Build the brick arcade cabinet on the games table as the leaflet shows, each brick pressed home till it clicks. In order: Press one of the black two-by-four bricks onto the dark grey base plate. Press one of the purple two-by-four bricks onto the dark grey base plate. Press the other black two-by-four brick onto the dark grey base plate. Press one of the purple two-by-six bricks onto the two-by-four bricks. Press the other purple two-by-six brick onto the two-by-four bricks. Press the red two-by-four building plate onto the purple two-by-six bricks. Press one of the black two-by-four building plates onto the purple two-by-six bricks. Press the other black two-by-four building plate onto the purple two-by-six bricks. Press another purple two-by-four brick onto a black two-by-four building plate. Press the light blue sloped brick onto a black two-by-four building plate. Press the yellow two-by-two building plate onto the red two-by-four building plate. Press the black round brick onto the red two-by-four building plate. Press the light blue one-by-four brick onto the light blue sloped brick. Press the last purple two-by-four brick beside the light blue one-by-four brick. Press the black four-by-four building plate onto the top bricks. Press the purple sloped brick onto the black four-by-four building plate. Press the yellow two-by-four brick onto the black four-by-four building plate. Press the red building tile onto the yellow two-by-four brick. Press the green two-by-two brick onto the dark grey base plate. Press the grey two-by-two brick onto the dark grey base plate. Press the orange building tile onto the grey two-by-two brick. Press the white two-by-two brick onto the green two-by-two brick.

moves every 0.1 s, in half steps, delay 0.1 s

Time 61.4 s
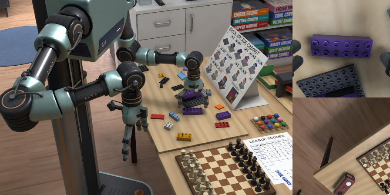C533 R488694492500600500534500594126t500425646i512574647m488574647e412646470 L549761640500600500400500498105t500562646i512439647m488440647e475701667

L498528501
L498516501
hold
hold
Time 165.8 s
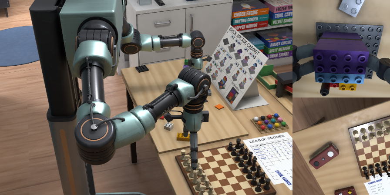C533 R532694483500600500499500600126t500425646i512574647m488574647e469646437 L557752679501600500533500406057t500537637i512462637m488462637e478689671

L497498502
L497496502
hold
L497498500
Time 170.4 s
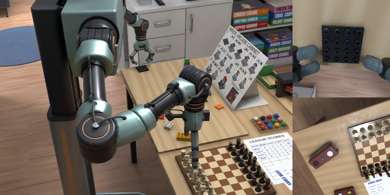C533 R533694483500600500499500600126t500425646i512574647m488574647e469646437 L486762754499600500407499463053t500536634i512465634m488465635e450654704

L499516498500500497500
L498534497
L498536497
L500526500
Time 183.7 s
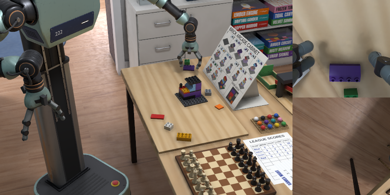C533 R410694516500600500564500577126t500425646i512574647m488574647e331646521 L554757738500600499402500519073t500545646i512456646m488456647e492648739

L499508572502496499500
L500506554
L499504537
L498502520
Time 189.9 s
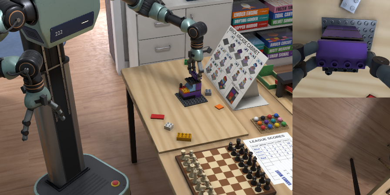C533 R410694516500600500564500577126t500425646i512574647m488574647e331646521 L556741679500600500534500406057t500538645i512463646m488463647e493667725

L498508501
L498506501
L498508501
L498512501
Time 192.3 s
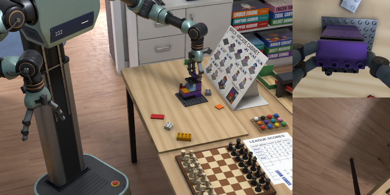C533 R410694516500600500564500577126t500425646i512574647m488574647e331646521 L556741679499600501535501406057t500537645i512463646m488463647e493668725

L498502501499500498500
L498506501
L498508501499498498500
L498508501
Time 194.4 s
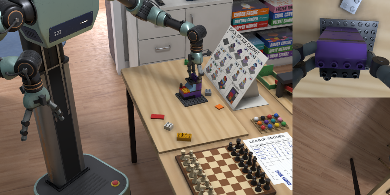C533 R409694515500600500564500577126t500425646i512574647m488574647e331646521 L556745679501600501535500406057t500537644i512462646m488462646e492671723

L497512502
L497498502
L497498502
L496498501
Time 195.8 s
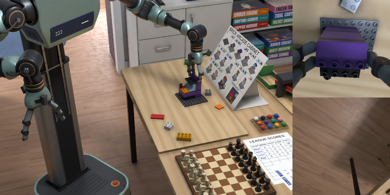C533 R410694516500600500564500577126t500425646i512574647m488574647e331646521 L556743679500600500535500406063t500540645i512460647m488460647e493668725

L495452491500506500500t500506500i500496500m500496500
L494446477500516500500
L486462444500536500500t500501501
L479488417500556500500
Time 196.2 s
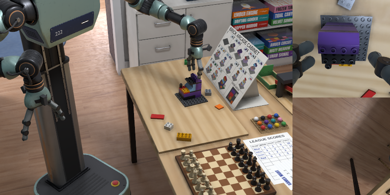C533 R410694516500600500564500577126t500425646i512574647m488574647e331646521 L555734676500600501527501404073t500546645i512456647m488456647e495666725

L477510401500566500500
L474524398500570500500
L474532398500570500500
L475532402500568500500
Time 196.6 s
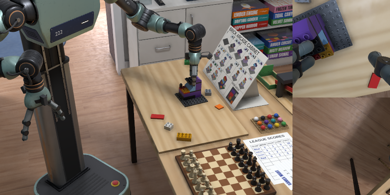C533 R410694515500600500564500577126t500425646i512574647m488574647e331646521 L550737655500600500479500402072t500545646i512456647m488456647e489686704

L475532402500568500500
L474532400500570500500
L475532402500570500500
L477532403497568500500
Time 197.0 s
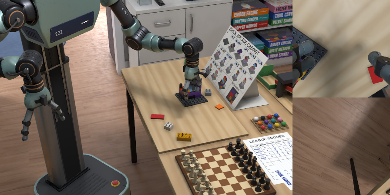C533 R410694515500600500564500577126t500425646i512574647m488574647e331646521 L545744634499600501435500424072t500545646i512456647m488456647e483695680

L475532402497570500500
L475532402499570498500
L477532403500568500500
L477532403500568500500
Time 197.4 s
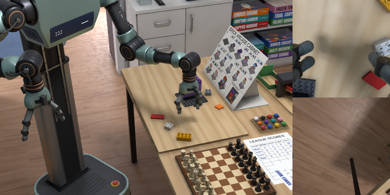C533 R410694515500600500564500577126t500425646i512574647m488574647e331646521 L540751612499600500406499466072t500545646i512456647m488456647e478695659

L480528414499562498500
L480524424497554500500
L485518443497542500500
L489512460497530500500
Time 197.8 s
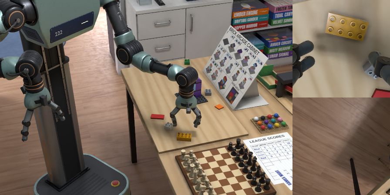C533 R410694515500600500564500577126t500425646i512574647m488574647e331646521 L536757594499600500400499507072t500545646i512456647m488456647e477691646

L494506479499516498500
hold
hold
hold
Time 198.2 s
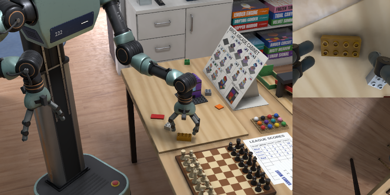C533 R410694515500600500564500577126t500425646i512574647m488574647e331646521 L535759590500600500402500518072t500545646i512456647m488456647e477690644

hold
hold
hold
L501498504
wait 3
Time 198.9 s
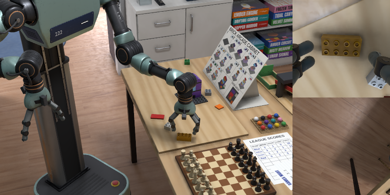C533 R410694515500600500564500577126t500425646i512574647m488574647e331646521 L535758591500600500402500518072t500545646i512456647m488456647e477690644

L500518503
L500538503
L500538503
L500526503
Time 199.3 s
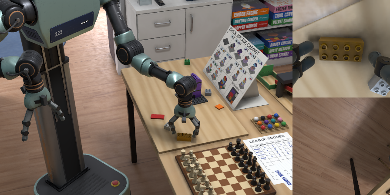C533 R410694515500600500564500577126t500425646i512574647m488574647e331646521 L535764591500600500402500518072t500545646i512456647m488456647e478690644

L500514503
hold
hold
hold
Lt500496500i500505500m500505500
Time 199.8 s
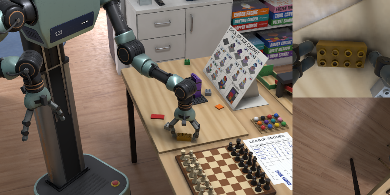C533 R410694515500600500564500577126t500425646i512574647m488574647e331646521 L535766591500600500402500517072t500545646i512456647m488456647e479690643

hold
Lt500496500i500505500
Lt500496500i500505500m500505500
Lt500495500i500505500m500505500
Li500505500m500505500
Lt500496499i500503499m500503499
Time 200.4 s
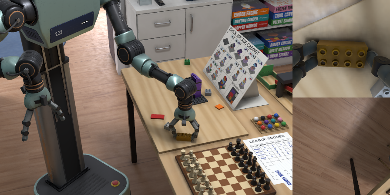C533 R410694515500600500564500577126t500425646i512574647m488574647e331646521 L535766591500600500402500517060t500540646i512463646m488463647e479690644

Lt500486497i500510498m500510498
Lt500476494i500517496m500517496
Lt500473493i500520496m500519496
L500490503t500473493i500521496m500521496
L499476506
L502464519500506500500
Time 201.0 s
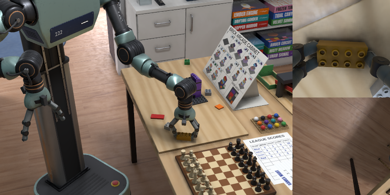C533 R410694515500600500564500577126t500425646i512574647m488574647e331646521 L536764591500600500402500517057t500538645i512463646m488463646e478690644

L505456542500514500500
L510454567500524500500
L513456587500530500500
L517460602501536502500
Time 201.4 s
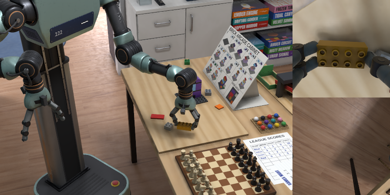C533 R410694515500600500564500577126t500425646i512574647m488574647e331646521 L537755603500600500405500532057t500538645i512464646m488463646e476695654

L517466607501538502500
L518468609500538500500
L518468609500536500500
L517468607501536502500
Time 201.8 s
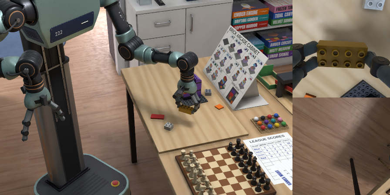C533 R410694515500600500564500577126t500425646i512574647m488574647e331646521 L541748625500600500418500557057t500538645i512464646m488463646e479696675

L516466610501536502500
L517468607500536500500
L517468607498536501500
L517468607500536503500
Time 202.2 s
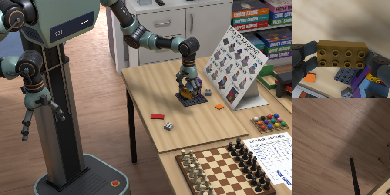C533 R410694515500600500564500577126t500425646i512574647m488574647e331646521 L544742648500600500436500577057t500538645i512464646m488463646e485689700

L518468606501536502500
L516470603500536500500
L512474592500532500500
L510482577500526500500
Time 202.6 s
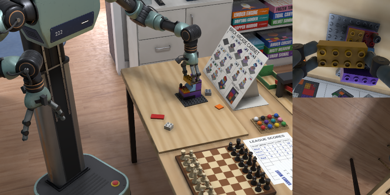C533 R410694516500600500564500577126t500425646i512574647m488574647e331646521 L548736669500600500457500590057t500538645i512464646m488463646e491670724

L508494555500516500500
L506500533500508500500
L501500514
hold
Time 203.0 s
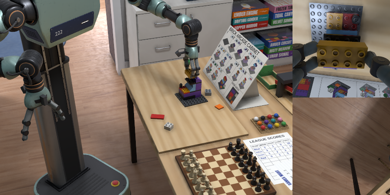C533 R410694516500600500564500577126t500425646i512574647m488574647e331646521 L549735677500600500465500594057t500538645i512464646m488463646e494660731

hold
L498498501
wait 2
L498504501
L497510500498502501500
L498516501
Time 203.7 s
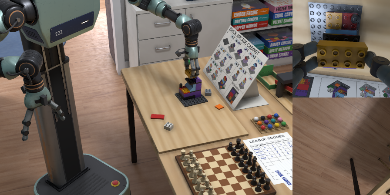C533 R410694516500600500564500577126t500425646i512574647m488574647e331646521 L549736677500600500465500594057t500538645i512464646m488463646e493661731

L501518502
L498518501
L498516501
L498512501
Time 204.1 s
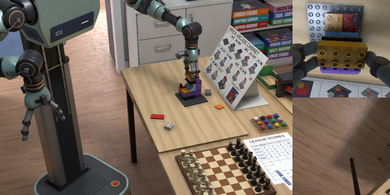C533 R410694516500600500564500577126t500425646i512574647m488574647e331646521 L549740677499600500465500594057t500538645i512464646m488463646e491665729

L498508501
L498512501
L498518501
L498524501
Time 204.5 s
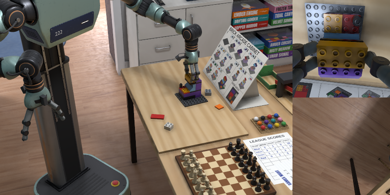C533 R410694516500600500564500577126t500425646i512574647m488574647e331646521 L549742677500600500466500594057t500538645i512464646m488463646e491667727

L500532503
L500530503
hold
L498508504
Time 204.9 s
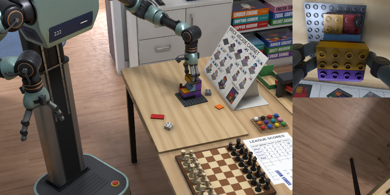C533 R409694515500600500564500577126t500425646i512574647m488574647e331646521 L549744676500600500466500594057t500538645i512464646m488464646e490669726

L498496504
L497494502
hold
hold
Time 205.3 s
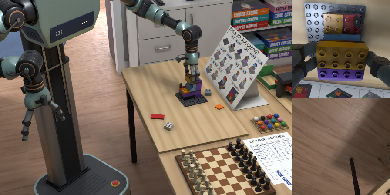C533 R410694516500600500564500577126t500425646i512574647m488574647e331646521 L549743677499600500466500594057t500538645i512464646m488464646e490668727

hold
hold
hold
Lt500478495i500516497m500516497
Lt500484499i500511500m500511500
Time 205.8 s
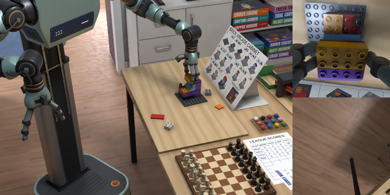C533 R410694516500600500564500577126t500425646i512574647m488574647e331646521 L549743677499600500465500594057t500538645i512464646m488464646e490668727

Lt500501505i500494504m500494504
Lt500524504i500475503m500475503
Lt500534500i500466500m500466500
Li500474497m500474497
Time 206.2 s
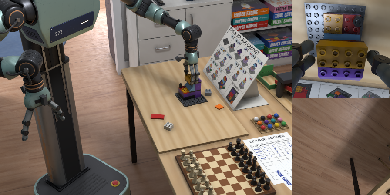C533 R410694516500600500564500577126t500425646i512574647m488574647e331646521 L549743677499600500466500594098t500558650i512442650m488442650e490668727

Li500485497m500484497
Lt500507498i500493498m500493498
L498498501t500505498
Lt500498498i500503499m500503499
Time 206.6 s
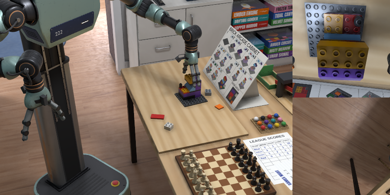C533 R410694516500600500564500577126t500425646i512574647m488574647e331646521 L549743677499600500465500594126t500574646i512427647m488427647e490668727

L498492501t500489499i500511499m500511499
L498488501t500488500i500511500
L498482501t500489500i500511500m500511500
L497478500t500492500i500512500m500512500
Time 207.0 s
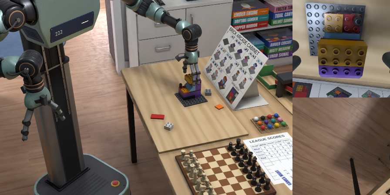C533 R410694516500600500564500577126t500425646i512574647m488574647e331646521 L549741677499600500465500594106t500562646i512439647m488439647e491666728

L492476493t500494500i500511500m500512500
L484482487500502500500t500495500i500511500m500511500
L475490479500506500500t500494500i500512497m500512497
L470498473500508500500t500493500i500512493m500512493
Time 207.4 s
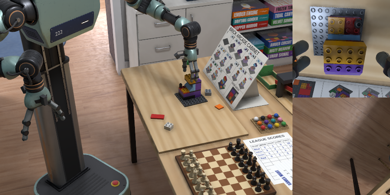C533 R410694516500600500564500577126t500425646i512574647m488574647e331646521 L546738674500600500467500595084t500555646i512453646m488453646e492664729

L467506468500510500500t500492499i500513487m500513487
L465512466500512500500t500491498i500512487m500512487
L463516463500512500500t500491495i500511491m500511491
L464518465499512498500t500491491i500508496m500508496
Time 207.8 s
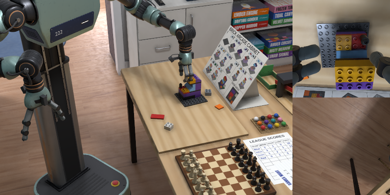C533 R410694516500600500564500577126t500425646i512574647m488574647e331646521 L539740666500600500475500597057t500544644i512470632m488470632e487673725

L464520465499514498500t500490488i500502499m500502499
L463520466500514500500t500489488i500503499m500503499
L461520464500512500500t500491493
L464520465500512500500t500493497
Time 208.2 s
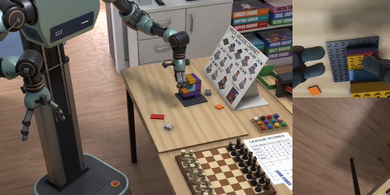C533 R410694516500600500564500577126t500425646i512574647m488574647e331646521 L532744659500600500484500599039t500531630i512474631m488474631e479683718

L464520465500512500500t500504504i500502499m500502499
L464520465500512500500t500499502i500506498m500506498
L464520465500512500500t500497499i500500501m500500501
L463520466500512500500i500499501m500499501
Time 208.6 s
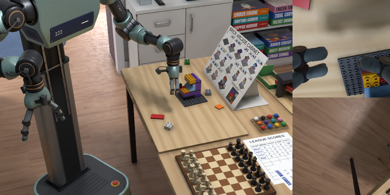C533 R410694515500600500564500577126t500425646i512574647m488574647e331646521 L524749651500600500493500600034t500529632i512478629m488478629e469692709

L465520466502512499500
L464520465500514500500
L464520465500514500500i500499500
L464520468499512498500
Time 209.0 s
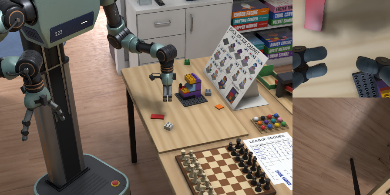C533 R410694515500600500564500577126t500425646i512574647m488574647e331646521 L517754643500600500503500600034t500526630i512476631m488476631e460697698

L465522469499512498500
L469520471500510500500
L472518474500510500500
L477516478500508500500
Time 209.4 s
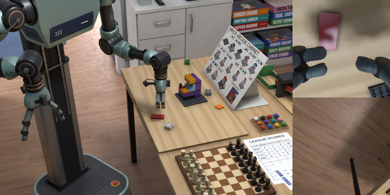C533 R410694515500600500564500577126t500425646i512574647m488574647e331646521 L510758637500600500511500599034t500526630i512475631m488475631e451700689

L481516482500508500500
L486516486500506500500
L488514492
L492510493
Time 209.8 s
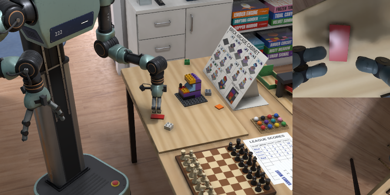C533 R410694515500600500564500577126t500425646i512574647m488574647e331646521 L507761633500600500515500599034t500526630i512475631m488475631e446701684

L496506498
hold
hold
L500514503500502500500
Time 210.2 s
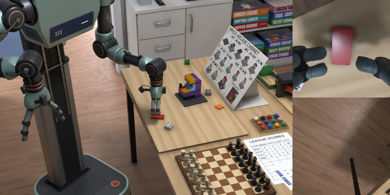C533 R410694515500600500564500577126t500425646i512574647m488574647e331646521 L507762632500600500515500599034t500526630i512475631m488475631e446701684

L500528503500504500500
L500532503
L500528503
L500522503
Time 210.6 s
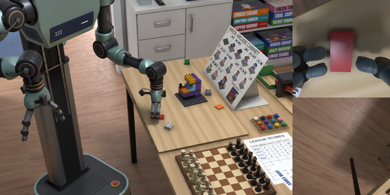C533 R410694515500600500564500577126t500425646i512574647m488574647e331646521 L507769633500600500517500599034t500526630i512475631m488475631e446701683

L501516502
hold
L498500501
hold
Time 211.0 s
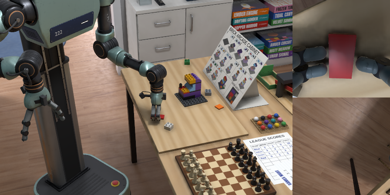C533 R410694515500600500564500577126t500425646i512574647m488574647e331646521 L507771633500600500517500599034t500526630i512475631m488475631e446701683

hold
L500502503t500496500i500504500m500504500
L500504503t500495500i500505500m500505500
L501504502498498501500i500505500m500505500
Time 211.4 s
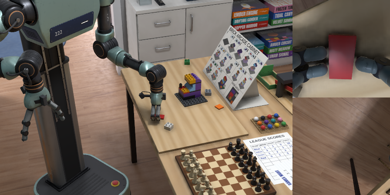C533 R410694515500600500564500577126t500425646i512574647m488574647e331646521 L507771633500600500517500599028t500523630i512478631m488478631e446701683

L500502500t500497500i500505500m500505500
Lt500502500i500501500m500501500
Lt500500499i500501499m500502499
Lt500499498m500501499
L500500503t500497499i500502499m500502499
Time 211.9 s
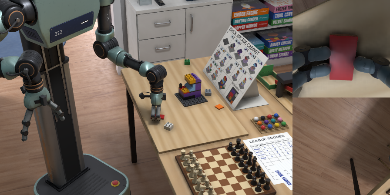C533 R410694515500600500564500577126t500425646i512574647m488574647e331646521 L507771632500600500516500599026t500523629i512480630m488480630e447701683

L500492503
L500484503m500502500
L500478503i500502500
L501476504
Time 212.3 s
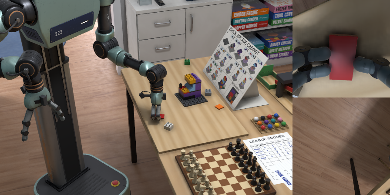C533 R410694515500600500564500577126t500425646i512574647m488574647e331646521 L507770633500600500516500599025t500523629i512480630m488480630e446701684

L506472508500504500500t500497499m500503499
L512470516500510500500
L525464528500520500500
L538456541500530500500
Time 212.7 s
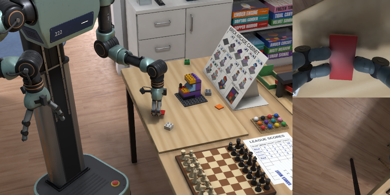C533 R410694515500600500564500577126t500425646i512574647m488574647e331646521 L509764635500600500521500598025t500523629i512480631m488480631e449700688

L552450556498540501500
L561446567498546501500
L566444573498548501500
L567446572498548501500
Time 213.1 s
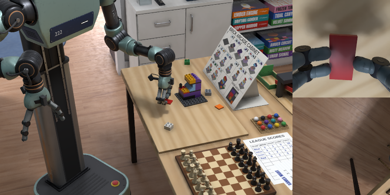C533 R410694515500600500564500577126t500425646i512574647m488574647e331646521 L520753647500600499549501587025t500523629i512480631m488480631e466694706

L569444573498550501500
L566446573500550500500
L567444574500550500500
L567448572498550501500
